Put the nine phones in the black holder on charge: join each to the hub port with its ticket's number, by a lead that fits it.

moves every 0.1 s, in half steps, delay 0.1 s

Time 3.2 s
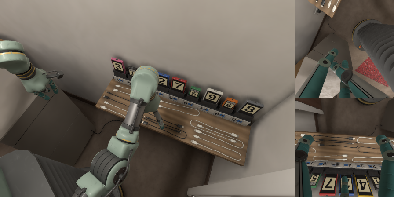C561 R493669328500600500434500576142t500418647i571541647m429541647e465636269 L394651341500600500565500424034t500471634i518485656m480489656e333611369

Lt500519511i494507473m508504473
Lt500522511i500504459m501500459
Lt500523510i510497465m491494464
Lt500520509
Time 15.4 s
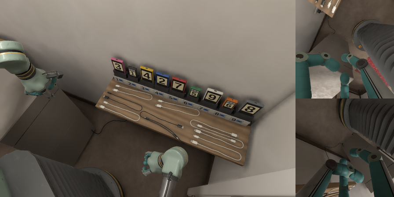C561 R489721284451587503413451507026t500528603i518510647m487503644e489666217 L394651341500600500565500424010t500500646i516491609m483490608e332611369

hold
hold
L500500496
L504502494499502498500
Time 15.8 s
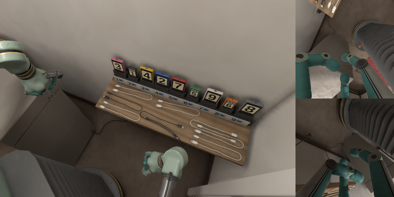C561 R489721284451587503413451507026t500529603i518510647m487503644e489666217 L394651341500600500565500424010t500500646i516491609m483490608e332611369

L506506490496504497500
L510510489494506496500
L515514484494508496500e508510503
L517518481493510495500e510510502
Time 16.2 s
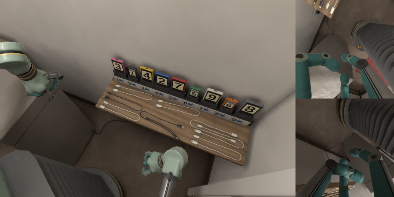C561 R489721284451587503413451507026t500529603i518510647m487503644e489666217 L395652340501600498564497423010t500500646i516491609m483490608e333613369

L521522474490512494500e508510503
L523526469487512491500
L526530463484514490500
L531530458483514488500e511526504
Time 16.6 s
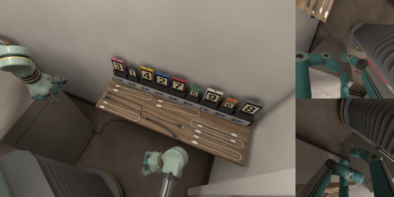C561 R489721284451587503413451507026t500528603i518510647m487503644e489666217 L399656336505600492558491419010t500500646i516491609m483490608e334615369

L532532451480516485500e516528501
L533534444475516485500e516532501
L536532436472514484500e516536501
L537534429469512482500e514534502
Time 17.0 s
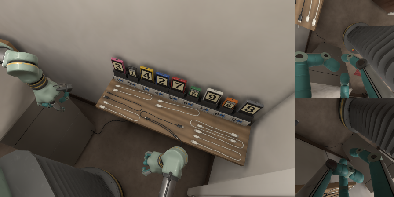C561 R489721284451587503413451507026t500529603i518510647m487503644e489665217 L404662328511597480550477417010t500500646i516491609m483490608e337620370

L538532422464512482500e512538501
L537526416462510481500e515544499
L537520411457508481500e514548498
L537516407454504478500e512550497
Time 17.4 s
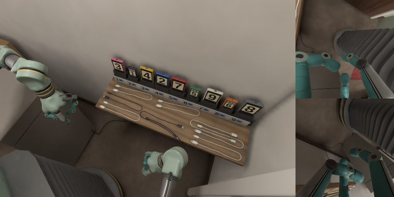C561 R489721284451587503413451507026t500528603i518510647m487503644e489666217 L411667315518590461541457420010t500500646i516491609m483490608e339626370

L537508402449500478500e511552495
L536502400448498479500e511554495
L539492401444494480500e513554494
L539484406442490481500e509560491
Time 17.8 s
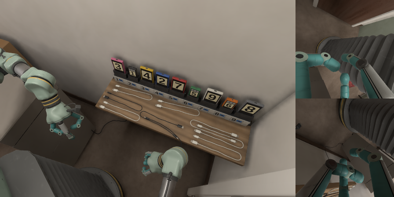C561 R489721284451587503413451507026t500529603i518510647m487503644e489666217 L417668299527573438534432435010t500500646i516491609m483490608e341634369

L539476410439484483500e506560490
L541470418437480484500e503566488
L541464429433474486500e501568484
L544462443432470488500e500568482
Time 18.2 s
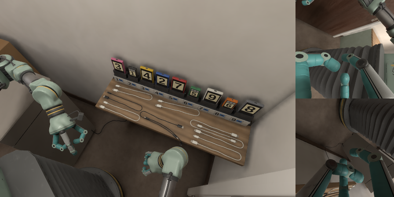C561 R489721283451587503413451507026t500528603i518510647m487503644e489666217 L424664284539546420531412465010t500500646i516491609m483490608e342644367

L546460458432466493500e498568481
L549462472434462496500e499568479
L551466486435458498500e497570475
L552470502437454499500e498570472
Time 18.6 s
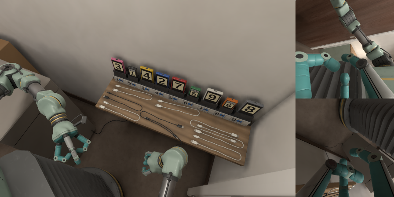C561 R489721284451587503413451507026t500529603i518510647m487503644e489666217 L433657278555513418530405506010t500500646i516491609m483490608e341654364

L554478516440450500500
L558484528443448501500e502572468
L560494538448444503500e508570465
L563502547455442504500e514570460
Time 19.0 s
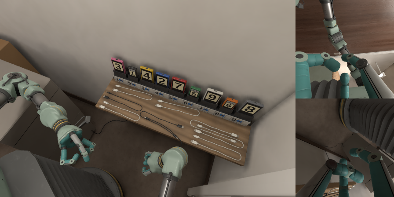C561 R489721284451587503413451507026t500529603i518510647m487503644e489666217 L442653281576488436524413544010t500500646i516491609m483490608e342664359

L564516554465440506500e520568459
L563526556473440509500e526566457
L561538557484440512500e534564455
L557548554491440518500e539562452
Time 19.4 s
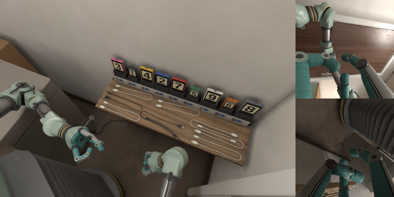C561 R489721283451587503413451507026t500528603i518510647m487503644e489666217 L453656290592481466508425566010t500500646i516491609m483490608e345675353

L552558548499444525500e544560448
L546566540506448530500e547556446
L539574530510454535500e548552443
L532580520513460540500e549548441
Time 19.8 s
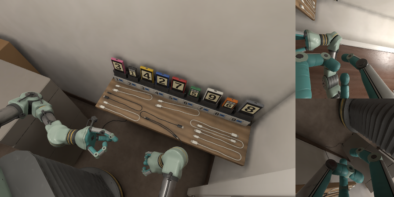C561 R489721283451587503413451507026t500529603i518510647m487503644e489666217 L462666299600493496498426567010t500500646i516491609m483490608e352684344

L522582509517466545500e549546441
L515584499519474549500e546542440
L506584490522480550500e545538441
L498580483523486551500e540534441
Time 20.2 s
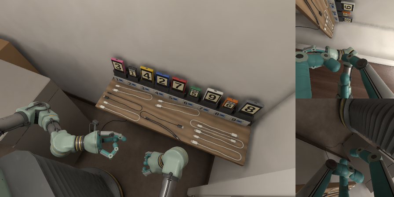C561 R489721283451587503413451507026t500528603i518510647m487503644e489666217 L466680302597517515505421561010t500500646i516491609m483490608e359692335

L491574478523492551500e538530442
L487568473522498550500e535528443
L485562469521504548500e532524447
L482556467520508546500e530522448
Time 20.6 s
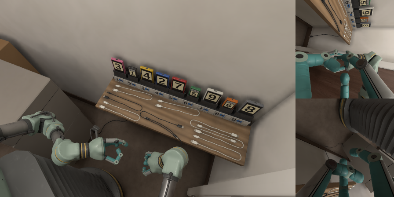C561 R489721283451587503413451507026t500529603i518510647m487503644e489666217 L465693298588541523525418551010t500500646i516491609m483490608e364697325

L482548467518510542500e528518451
L479542466517512540500e525516455
L479536466517514536500e524514457
L480528468516516532500e521512461
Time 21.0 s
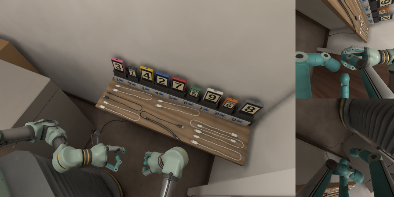C561 R489721283451587503413451507026t500528603i518510647m487503644e489666217 L462702293578559523547422540010t500500646i516491609m483490608e368700317

L482524471514516529500e517510467
L485518474511516523500e517508470
L487514477510514520500e515506475
L489512481508512516500e512504479
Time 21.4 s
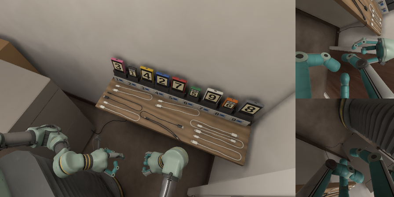C561 R489721283451587503413451507026t500529603i518510647m487503644e489666217 L460707288570568521562427530010t500500646i516491609m483490608e371702312

L488508484507510514500
L489506487505508511500
hold
L496500495502502504500
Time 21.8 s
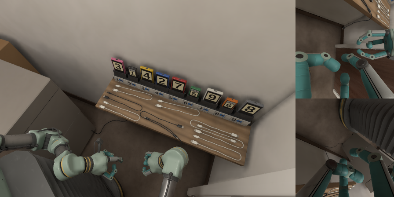C561 R489721283451587503413451507026t500529603i518510647m487503644e489666217 L458709286565573520569432523010t500500646i516491609m483490608e372702309

hold
hold
hold
hold
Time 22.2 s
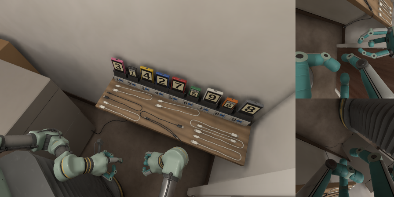C561 R489721283451587503413451507026t500528603i518510647m487503644e489666217 L458709285565574520570432522010t500500646i516491609m483490608e372702309

hold
hold
hold
L496494500
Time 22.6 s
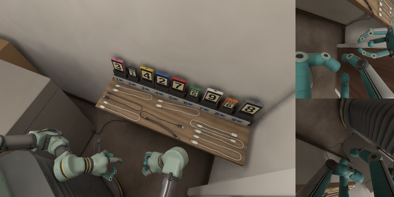C561 R489721283451587503413451507026t500529603i518510647m487503644e489666217 L458709285565574520570432523010t500500646i516491609m483490608e372702309

hold
hold
hold
hold
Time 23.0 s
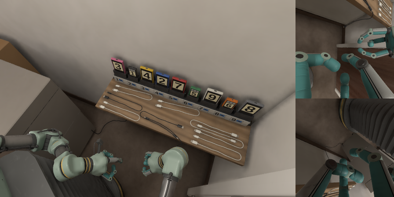C561 R489721283451587503413451507026t500528603i518510647m487503644e489666217 L458708285565574520570432523010t500500646i516491609m483490608e372702309

hold
R497490499e497496508 L497490499e499492503
R497476499e497480508 L497476499e499478503
R496456500e497462508 L497456499e501460502
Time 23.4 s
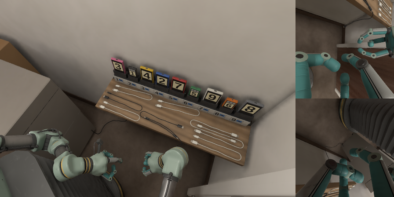C561 R489720283451587503413451507026t500529603i518510647m487503644e488665217 L458708285565574520570432523010t500500646i516491609m483490608e372702308

R496440500e501446506 L496440500e504446503
R497430499e503438505 L496432500e504442500
R497432499e501438506 L496432502e505440502
R497440499e499442507 L498440501e500440504
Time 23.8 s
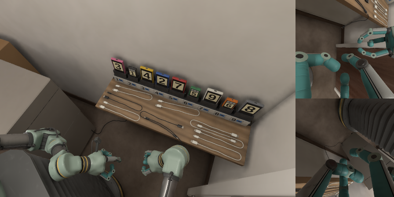C561 R489711283451587503413451507026t500528603i518510647m487503644e489656217 L458699285565574520570432522010t500500646i516491609m483490608e373693308

R497456499e494452510 L498456501e496444511
Le494462512
R496490500
hold
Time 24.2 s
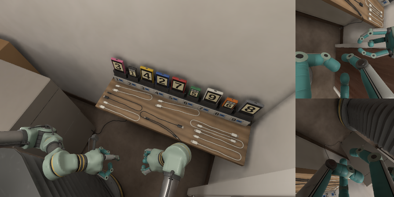C561 R489705283451587504413451507026t500529603i518510647m487503644e488650217 L458692285565574520570432523010t500500646i516491609m483490608e372686309

hold
hold
hold
B501500499
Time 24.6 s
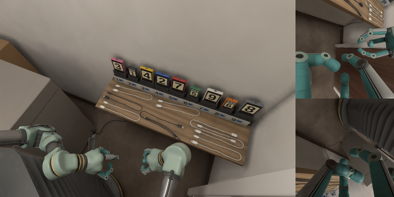C561 R489705283451587503413451507026t500529603i518510647m487503644e488650217 L458692285565574520570432523010t500500646i516491609m483490608e372686309

B506502497
R498496501 B514504494
B522506490
B529508486
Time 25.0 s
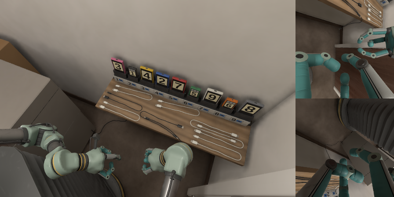C561 R493704285452587505413451509026t500528603i518510647m487503644e491650220 L461692287565573519570432521010t500500646i516491609m483490608e376686313

B536511482
B543512480
B547513478
B550513476
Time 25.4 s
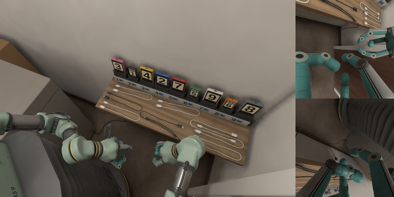C561 R506705294452587507414451514026t500529603i518510647m487503644e500650228 L475692298566574516572432517010t500500646i516491609m483490608e391686328

B553514475
B554515474
B553515474
B551514475
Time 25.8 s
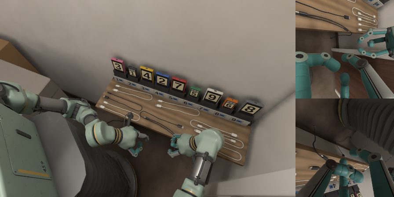C561 R524705302452587511415451520026t500528603i518510647m487503644e513650237 L493692309567574510573432512010t500500646i516491609m483490608e412686345

B549513477
B545512479
B540511481
B533509484
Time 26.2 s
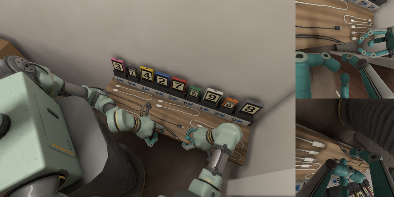C561 R540705309453587514417451526026t500529603i518510647m487503644e525650244 L510692317567574506573432507010t500500646i516491609m483490608e431686358

B526507488
B518505492
B510503495
hold
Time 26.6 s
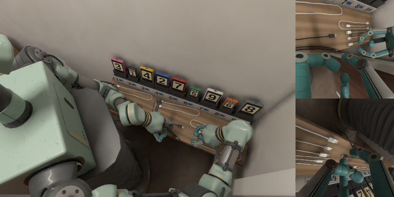C561 R547705311453587515417451528026t500529603i518510647m487503644e530650246 L517692320567574504574432505010t500500646i516491609m483490608e439686363

hold
hold
hold
hold
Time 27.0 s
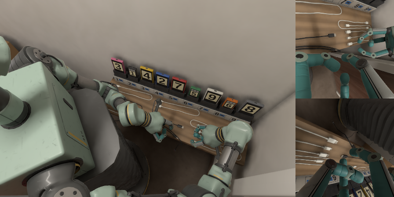C561 R546705310454587515417451528026t500529603i518510647m487503644e530650247 L516692320568573504573432505010t500500646i516491609m483490608e439686363

hold
hold
hold
hold
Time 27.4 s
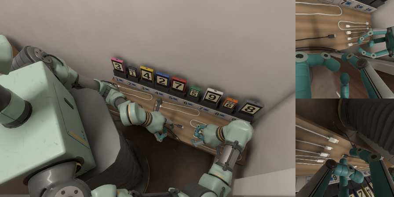C561 R547705311454587515417451528026t500529603i518510647m487503644e530650247 L517692320568574504573432505010t500500646i516491609m483490608e439686364

hold
hold
hold
R486500507 L490506507
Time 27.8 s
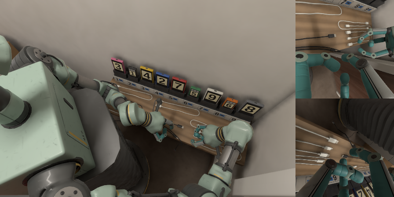C561 R547705311454587515417451528026t500528603i518510647m487503644e530650247 L517692320568574504573432505010t500500646i516491609m483490608e439686363

R470502517501500502500 L479516512497498499500
R444508531503502505500 L463534525495498498500
R420510545503502507500 L450548540493498499500
R399514558504504509500 L435560554492498497500
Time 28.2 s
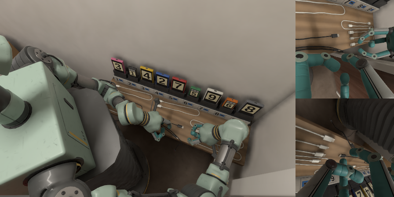C561 R540706315452586516419449528026t500529603i518510647m487503644e528653247 L513697323568573503573432507010t500500646i516491609m483490608e433687369

R386518564504504509500 L425566565493500495500
R382520568504504509500 L416564569494504492500
R380520569503504512500 L410558570497508490500
R380520569503504512500 L402546569501512488500
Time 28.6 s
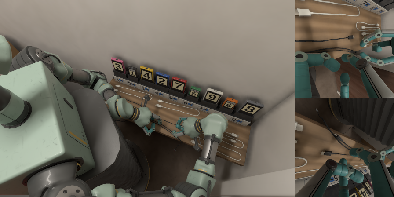C561 R522710325448583519422444529026t500528603i518510647m487503644e524660250 L500708334571571500571430508010t500500646i516491609m483490608e416685386

R380520569505504511500 L396536566505516487500
R385520565505504511500 L396522557507522483500
R395518558504504509500e455546540 L403512547507524483500
R416512547503502507500 L421504534506522486500
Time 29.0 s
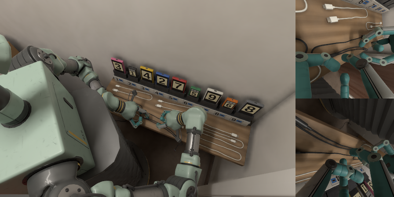C561 R503713336443579522426439529026t500529603i518510647m487503644e517667255 L484712344576565495565424499010t500500646i516491609m483490608e396675402

R439508534503502505500 L443498521505516491500
R465504519 L466498508
hold
L495498498502502499500
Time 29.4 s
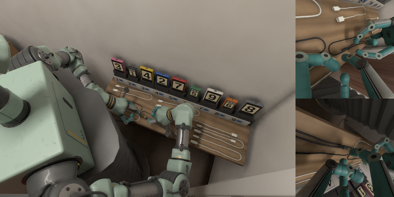C561 R495715341442578523428437529026t500529603i518510647m487503644e513670259 L477713346578562491562422493010t500500646i516491609m483490608e389669407

hold
hold
hold
hold
hold
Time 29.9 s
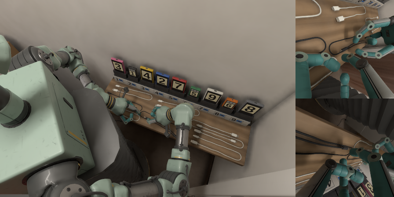C561 R495715341442578523428437529026t500528603i518510647m487503644e513670259 L477713346578562491561421492010t500500646i516491609m483490608e389669407

L501498497
hold
hold
hold
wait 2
